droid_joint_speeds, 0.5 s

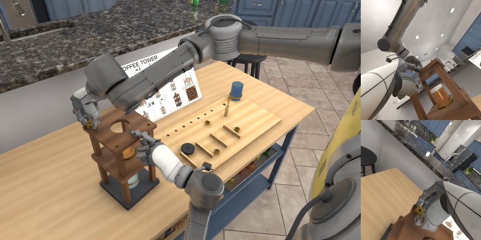R joints 85 13 -82 76 49 -79 91, 728 129 319, 0 -1 -100, 100 -9 0, 22, tips 16 32 133, 26 70 135, 6 70 133, -11 44 66. L joints 18 30 -65 105 -71 -73 98, 569 90 251, 87 6 -49, -49 -4 -87, 0, tips 27 -85 102, 31 -119 131, 5 -44 70, -11 -40 63. Torso joints 863. Base. Camera 186 463 836, 42 -64 -65, -83 -56 2

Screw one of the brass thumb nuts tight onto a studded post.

[-0.03, 0.24, 0.02, 0.07, 0.44, 0.83, -1.45, 0.82, 0.000, 0.008, 0.000, -0.001, -0.006, 0.000, 0.001, -0.001, 0.002, 0.000, 0.000, 0.008, 0.00, 0.00, 0.00, 0.00, 0.00, 0.00, 0.00, 1.00, 0.000, 0.000, 0.000, 0.000, 0.000, 0.000, 0.000, 0.000, 0.000, 0.000, 0.000, 0.000, 0.000, 0.000, 0.000, 0.000]
